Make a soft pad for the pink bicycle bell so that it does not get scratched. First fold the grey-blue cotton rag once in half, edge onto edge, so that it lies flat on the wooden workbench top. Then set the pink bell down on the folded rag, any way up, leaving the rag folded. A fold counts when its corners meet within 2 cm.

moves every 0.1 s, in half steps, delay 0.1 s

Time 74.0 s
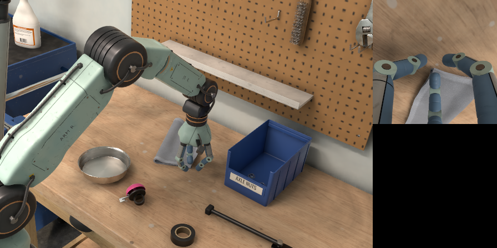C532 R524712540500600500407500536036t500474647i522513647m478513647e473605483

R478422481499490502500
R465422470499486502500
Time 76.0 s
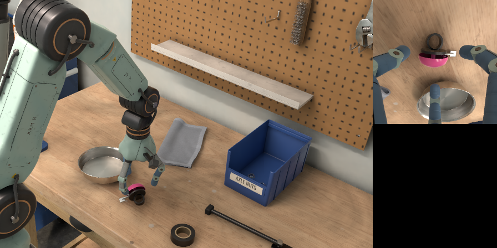C532 R486708508499600499400499500078t500453647i541523647m459524647e450582458

R502542501
R500534500
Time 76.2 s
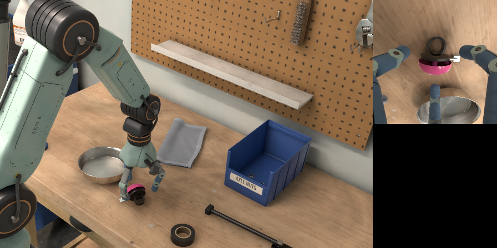C532 R487713508499600499400499500078t500453647i541523647m459524647e453584462

R500518500
hold
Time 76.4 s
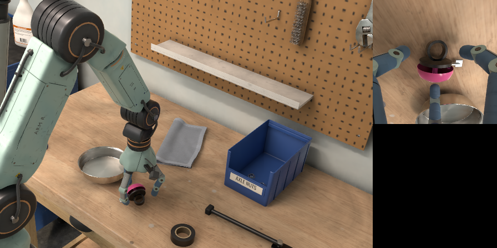C532 R487717508499600499400499499078t500453647i541523647m459524647e455586464

hold
Rt500505500i496498500m504497500
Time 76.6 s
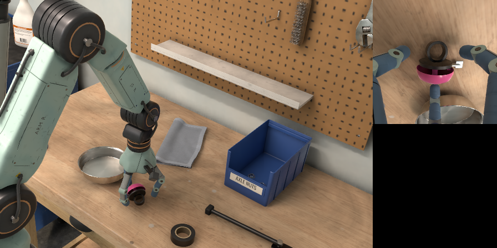C532 R487717508499600500400499500078t500453647i541523647m459524647e455586464

hold
Rt500505500i496498500m504498500
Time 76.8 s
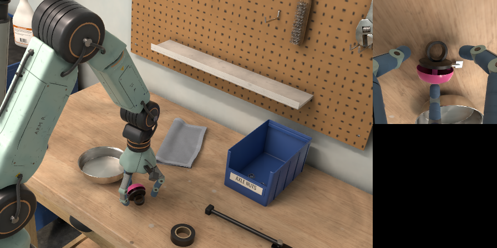C532 R487717508499600500400499500074t500455647i539523647m461522647e455586464

Rt500505500i495497500m505498500
Rt500505500i495497500m505498500
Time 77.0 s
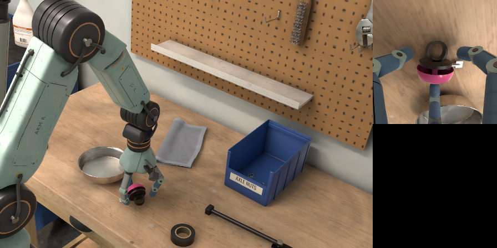C532 R487717508499600500400499500069t500458647i537522647m463521647e455586464

Rt500505500i495497500m505497500
Rt500505500i495497500m505497500
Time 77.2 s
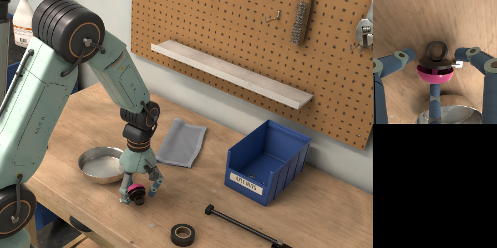C532 R487717508499600500400499500062t500461647i534520647m466520647e455586464

Rt500505500i495497500m505497500
Rt500505500i495497500m505497500
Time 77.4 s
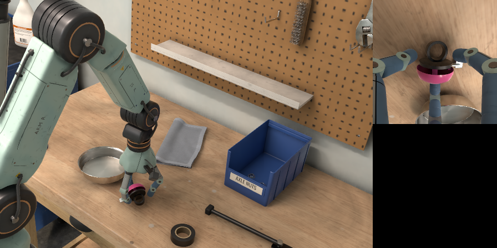C532 R487717508499600500400499500054t500465647i531518647m470518647e455586464

Rt500505500i495497500m505497500
Rt500505500i495497500m505497500
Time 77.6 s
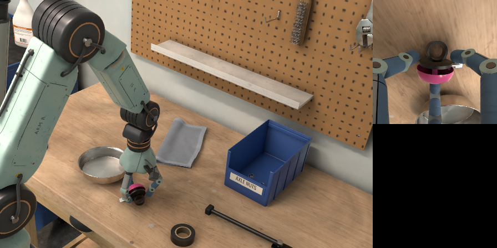C532 R487717508499600500400499500049t500467647i528516647m472516647e455586464

Rt500505500i495497500m505497500
Rt500501500i497498500m501500500
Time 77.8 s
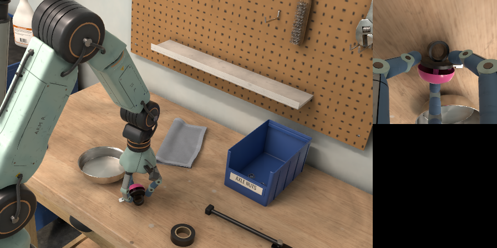C532 R487717508499600500400499500044t500470647i526515647m474515647e455586464

Rt500505498i493496497m507496497
Rt500510496i487492494m513492494
Rt500514495i482490492m518489492
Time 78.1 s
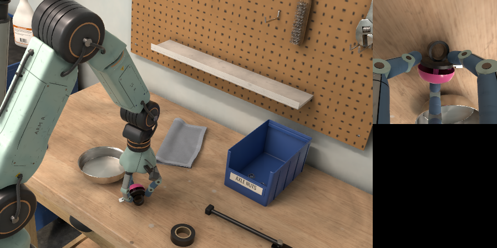C532 R487717508499600500400499500043t500470647i525514647m474515647e455586464

hold
Rm516491493
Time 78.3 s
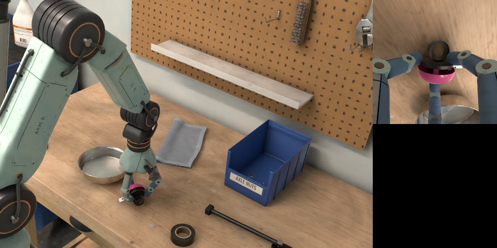C532 R487717508499600500400499500040t500471646i524514647m476514646e455586464

hold
Rm515494494
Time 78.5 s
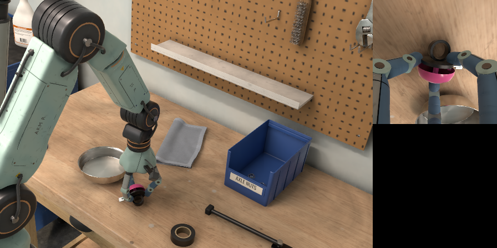C532 R487717508499600500400499500039t500472646i524514647m476512646e455586464

hold
R502496501
R503478504i484489492
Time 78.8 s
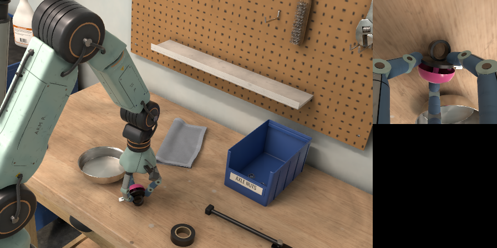C532 R487717508499600500400499500039t500472646i524514647m476513646e455586464

R505454509
R507428514
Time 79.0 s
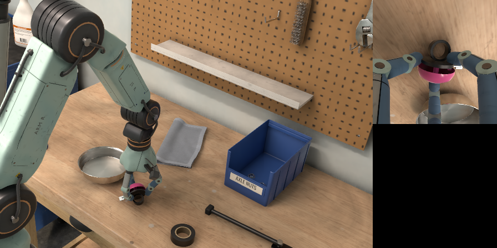C532 R487715509499600500400499500039t500472646i524514647m476513646e454585463

R510412522
R517418543501500498500
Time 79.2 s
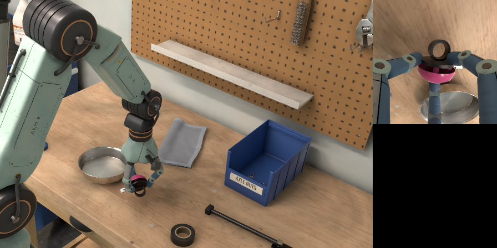C532 R488707510500600500400500500039t500472646i524514647m477513646e451583460

R529434565
R537466581
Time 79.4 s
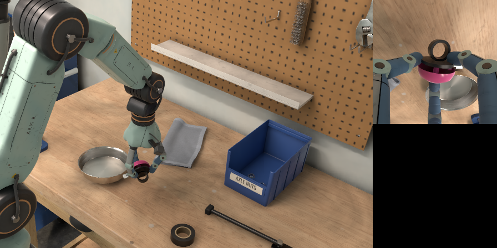C532 R489698514500600500400500500039t500472646i524514647m477513646e449582458

R541490592
R543502597
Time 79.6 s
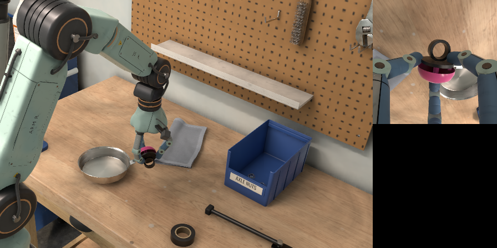C532 R493693523500600500400500500039t500472646i524514647m477513646e451584462

R543504597i484489492m515495494
R544504596
